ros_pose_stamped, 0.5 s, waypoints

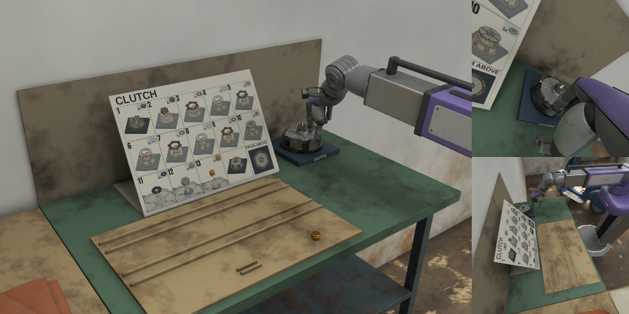R 754 92 122, 0 0 -100, 96 -27 0, 16, tips 15 23 122, 15 72 123, 6 36 87, -9 31 79, -19 32 70. Base. Camera -258 863 656, 80 -42 -44, -46 -89 1
pose: {position: {x: 0.7537, y: 0.0915, z: 0.1217}, orientation: {x: 0.796, y: 0.606, z: 0.003, w: 0.000}}
gripper: {position: 0.0160}
thumb: {thumb_x: 0.0151, thumb_y: 0.0230, thumb_z: 0.1217}
index: {index_x: 0.0153, index_y: 0.0719, index_z: 0.1231}
middle: {middle_x: 0.0063, middle_y: 0.0362, middle_z: 0.0872}
ring: {ring_x: -0.0091, ring_y: 0.0314, ring_z: 0.0786}
little: {little_x: -0.0186, little_y: 0.0321, little_z: 0.0705}
base: {forward: 0.0000, left: 0.0000, turn_left: 0.000}

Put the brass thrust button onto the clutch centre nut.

pose: {position: {x: 0.5923, y: 0.1967, z: 0.0930}, orientation: {x: 0.915, y: 0.403, z: 0.000, w: -0.002}}
gripper: {position: 0.0159}
thumb: {thumb_x: 0.0149, thumb_y: 0.0229, thumb_z: 0.1217}
index: {index_x: 0.0150, index_y: 0.0715, index_z: 0.1232}
middle: {middle_x: 0.0063, middle_y: 0.0360, middle_z: 0.0872}
ring: {ring_x: -0.0093, ring_y: 0.0314, ring_z: 0.0783}
little: {little_x: -0.0184, little_y: 0.0323, little_z: 0.0711}
base: {forward: 0.0000, left: -0.0001, turn_left: 0.000}
